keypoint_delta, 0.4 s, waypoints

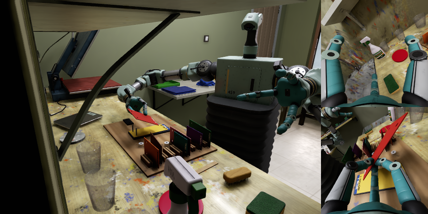R -82 343 894, 51 21 -84, -57 81 -14, 0, tips 0 -9 147, 5 4 146, -6 4 146. L 278 158 514, -88 8 -47, -45 16 88, 142, tips 0 82 147, 71 -41 147, -71 -41 147. Base. Camera 445, 0 32 95, 100 1 0

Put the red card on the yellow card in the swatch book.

R535526546457466473474482483t500513493i486491490m516490489 L500500500500500499500500499 B500500500
